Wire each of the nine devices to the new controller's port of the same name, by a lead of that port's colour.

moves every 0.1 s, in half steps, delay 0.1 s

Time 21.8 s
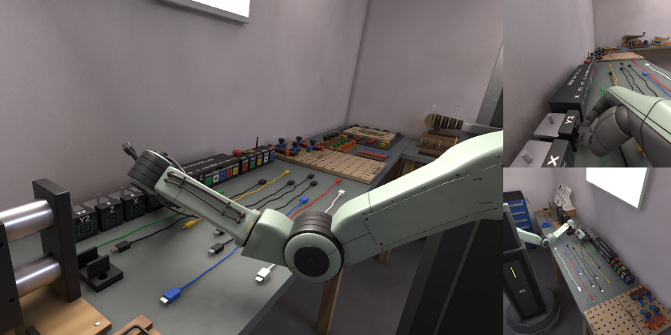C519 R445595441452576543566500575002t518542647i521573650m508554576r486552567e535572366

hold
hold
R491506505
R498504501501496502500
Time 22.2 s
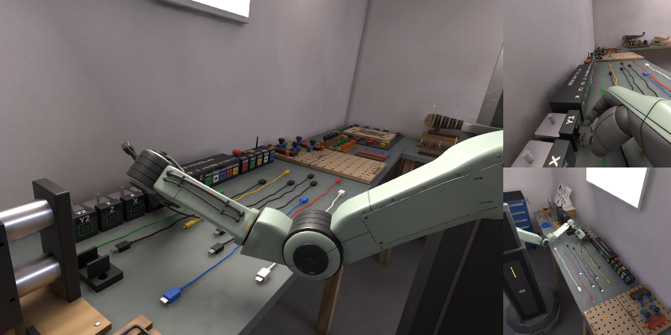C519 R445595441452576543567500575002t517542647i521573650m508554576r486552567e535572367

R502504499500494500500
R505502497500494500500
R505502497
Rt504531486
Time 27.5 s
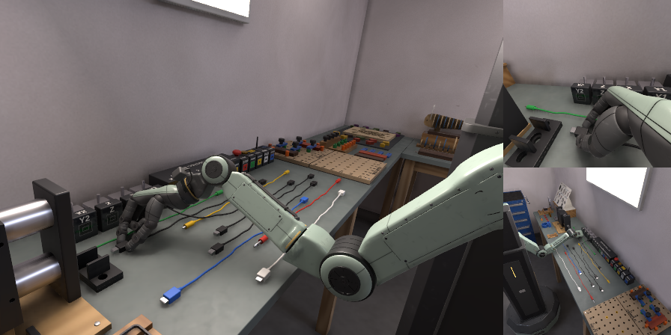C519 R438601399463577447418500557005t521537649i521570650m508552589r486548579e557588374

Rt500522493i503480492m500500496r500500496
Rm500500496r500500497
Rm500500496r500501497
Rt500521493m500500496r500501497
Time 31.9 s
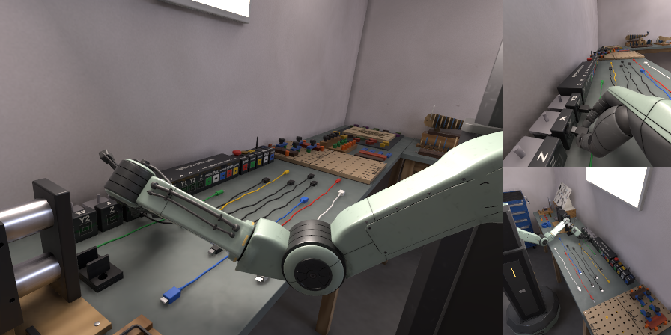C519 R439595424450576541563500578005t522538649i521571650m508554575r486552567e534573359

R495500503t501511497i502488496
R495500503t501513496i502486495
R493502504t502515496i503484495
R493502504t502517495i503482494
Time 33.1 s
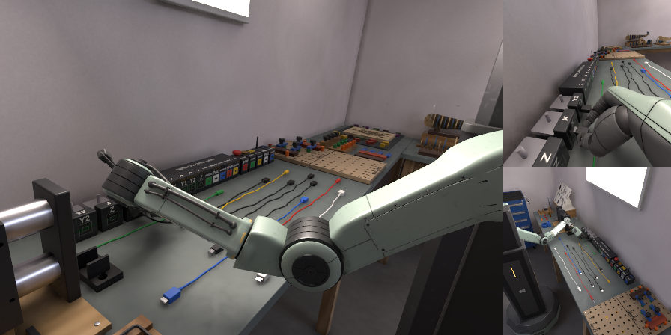C519 R438595425450576541563500578004t521540648i521571650m508554576r486552567e532572359

R483506510500502500500i507466484
R479506512t505531487i506467485
R476506515t504531487i507466484
R478508514
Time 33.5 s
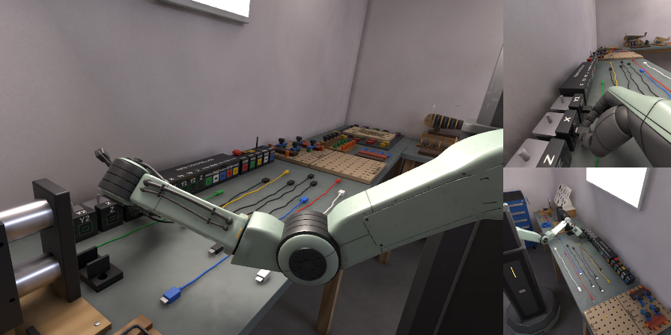C519 R437595426451576542564500577003t518541647i521572650m508554576r486552568e530569360

hold
hold
R491508505
R497506502500496500500
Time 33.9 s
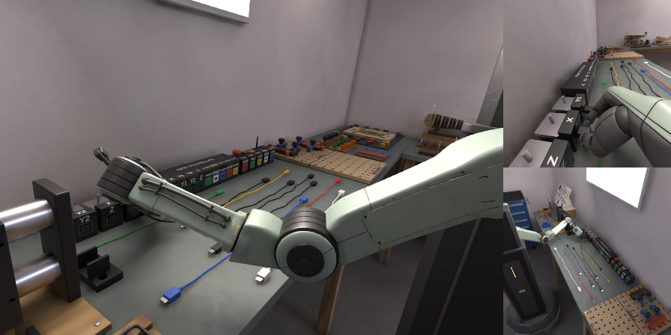C519 R436595427451576542564500577002t517541647i521572650m508554576r486552568e530568360

R502506499500494500500
R505504497500494500500
R505504497
hold
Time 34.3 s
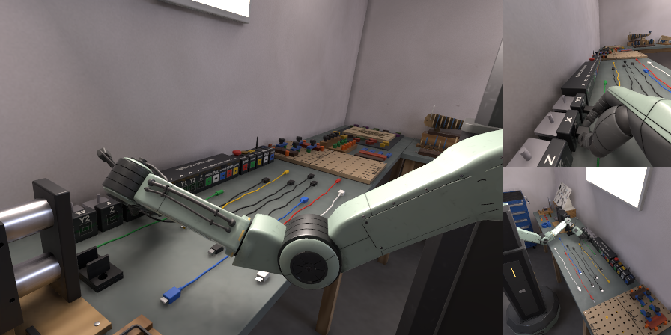C519 R437595427449576540562500579003t519541648i521572650m508554576r486552568e532571360

hold
R503502498t501516495i503482494
Rt499500500i500499500
R503500498t500499500i500501500
R505496497
R510476494t500500499i500500499
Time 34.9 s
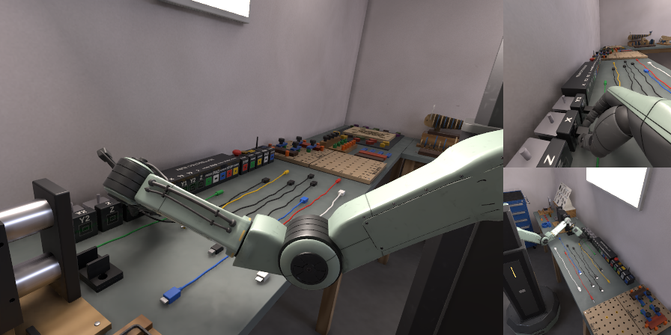C519 R437595427449576540562500579006t519539648i521573651m508554576r486552568e532571360

R519458493500496500500i500500499
R531466497499486498500t500496500i499505500m500499502r500499502
R541486506499474498500t501493501i499508500m500501504r500498506
R546494510501468497500i499506500m500500506r500499506
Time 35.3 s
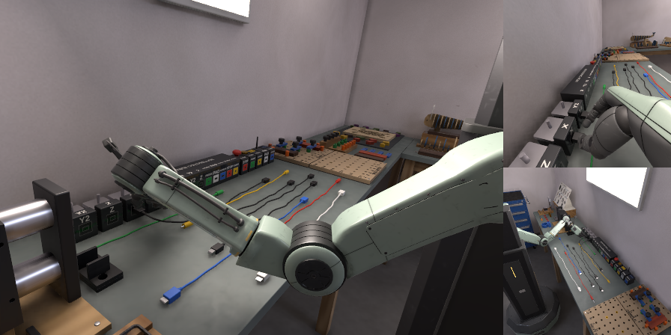C519 R441588425447577537558500582007t519538647i521575650m508554577r486552568e536575360

R549494512502464499500m500499504r500499506
R558496514501458497500m500497506r500499505
R566500516501454497500m500498505r500498505
R569500517501450497500m500499504
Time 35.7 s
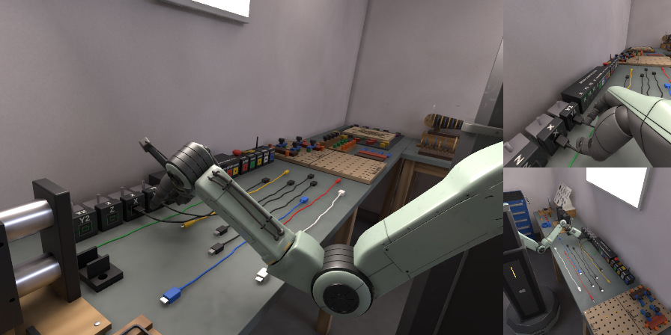C519 R452587427441578521532499595015t520532648i520581650m508552583r486550576e551587362

R570500518501446497500m500500503
R568500519501446497500m500501502
R568500519501448497500m500501502
R567500518500448496500
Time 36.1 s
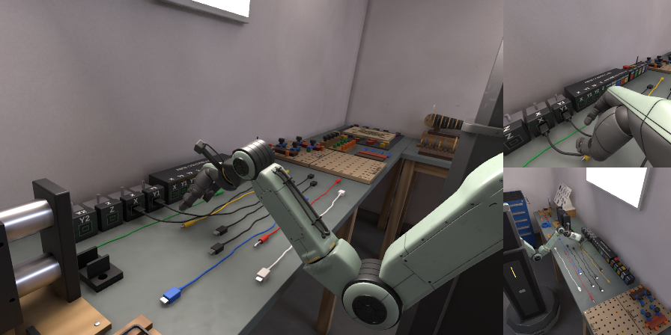C519 R467587430439579497493498600015t520532648i520581650m508551588r486548579e569596367

R567502518500446496500
R565504519500444496500
R567508518500444496500
R570516518500442496500
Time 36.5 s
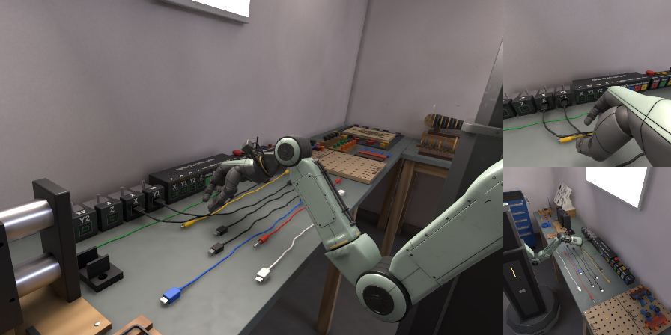C519 R483588433447581474453498588016t520532648i520581650m508552589r486548580e578597374

R567520518498444497500
R556518515498452497500
R537514510499466498500
R516508504499484498500
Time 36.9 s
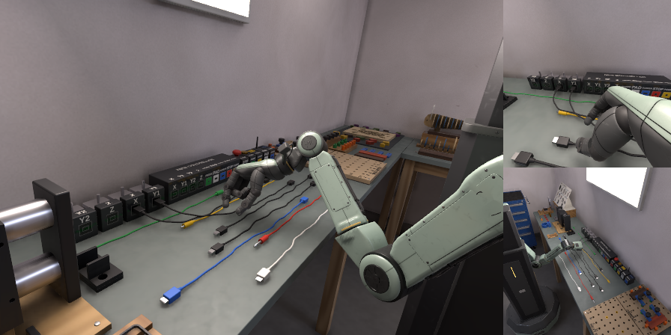C519 R498591435463582456422499563016t520532648i520581650m508552589r486548580e583595384

hold
hold
R500500500
R497502495
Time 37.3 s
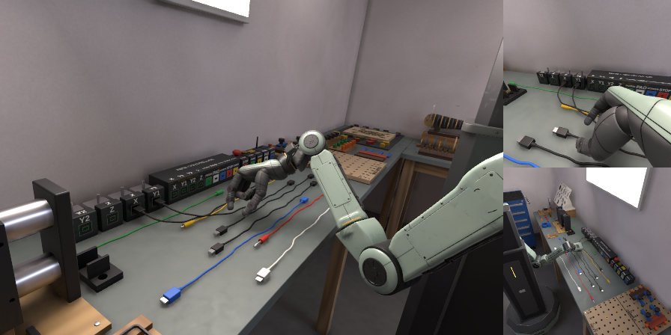C519 R500592436467582453418500557016t520532648i520581650m508552589r486548580e583594386

R486508481
R475512466
R468514459
R470516458
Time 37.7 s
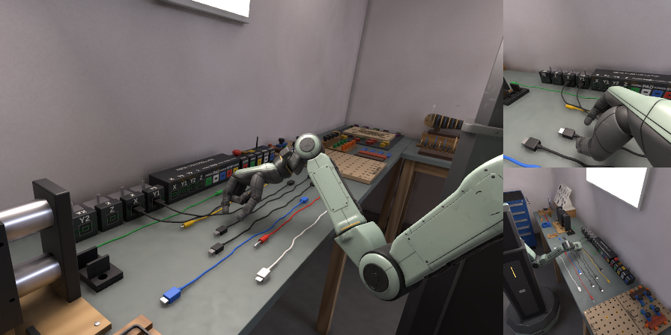C519 R496594431467582453418500557016t520532648i520581650m508552589r486548580e582595384

R476520468
R486522481
R495524491
R499522498
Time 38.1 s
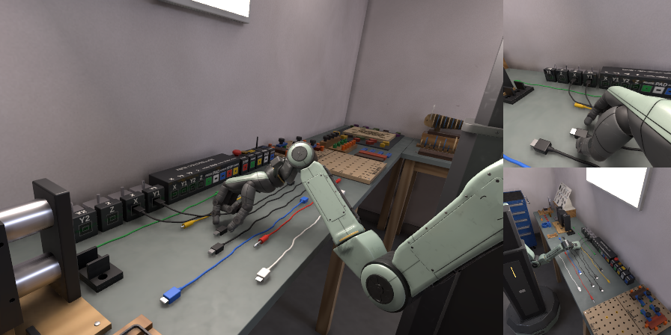C519 R491599425467582453418500557016t520532648i520581650m508552589r486548580e582597378

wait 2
Rt498500500
Rt498499500
Rt499506499i501494499m500501499r500500499
Rt500514497i502486497m500500497r500500497
Rt501521494i503480494m500500496r500500496
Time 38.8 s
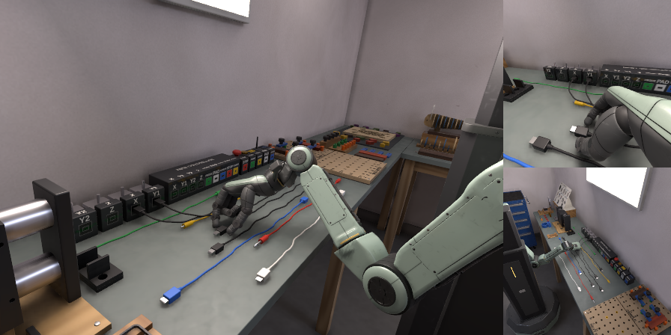C519 R491600425467582453418500557015t521532648i520580650m508552589r486548579e583597377

Rt501517495i503484495m500500496r500500496
Rt500511497i502490497m500500496r500500497
Rt499504499i500496499m500500496r500500497
Rt499503499i500497499m500500496r500501497
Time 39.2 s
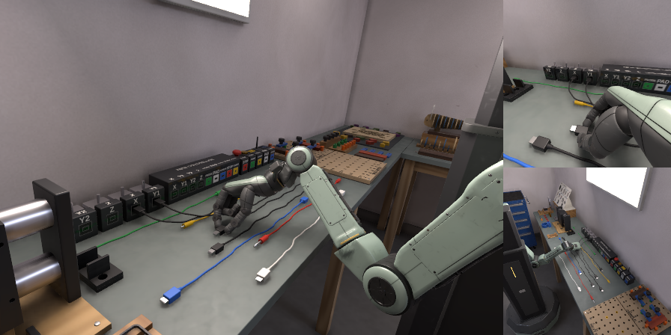C519 R491601425467582453418500557003t521540647i522573648m508552584r486548574e583597377

Rm500500496r500501497
Rt500505499i501495499m500500496r500501497
Rr500501497
Rm500501498
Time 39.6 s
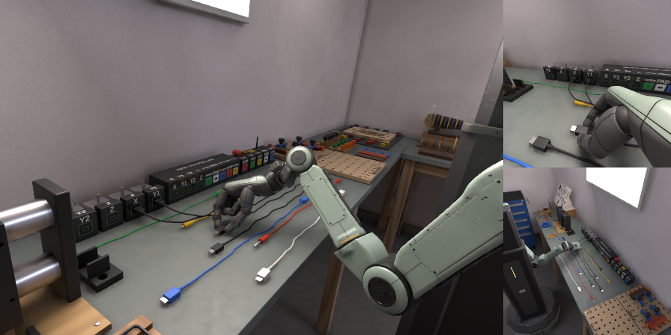C519 R491601425467582453418500557004t521539647i522573649m508552578r486549571e583597377

R500492500r500501498
R500470500i500494498m500501499r500502499
R495452496500504500500
R488452488500514500500
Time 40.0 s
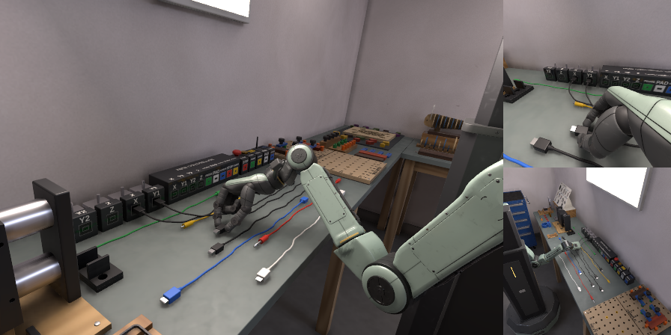C519 R491598425467582453418500557005t521539647i521573649m508554576r486551568e582597378

R478464479500526500500t500506499i501494499
R468478470500538500500t500509498i501492498
R463488466500546500500t501511497i502489497
R461492463500548500500t501513496i502487496
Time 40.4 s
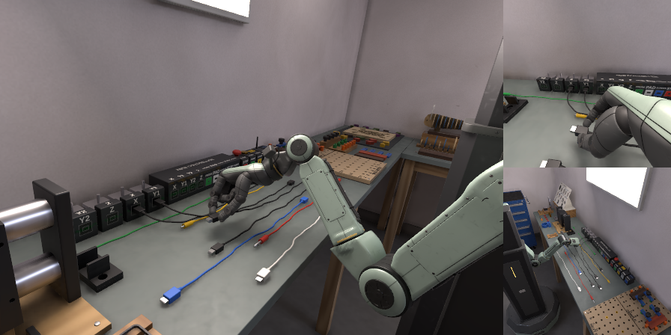C519 R486590421459582460430500572005t520540648i521573649m508554576r486552568e580597374

R461492463500548500500t502515496i503485495
R459494464502548499500t502517495i503483494
R458496462502548499500
R458498462500548500500t502518494i502481493
